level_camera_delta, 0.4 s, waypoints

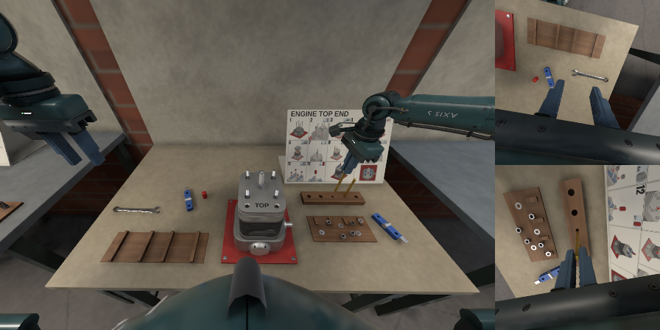R 324 364 396, 0 100 1, -6 -1 100, 7. L -333 212 263, 1 100 -1, -100 1 3, 40. Base. Head 0 41. Camera 528, 0 66 75, 100 0 0

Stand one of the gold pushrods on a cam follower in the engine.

R484418490499468500493 L500500500
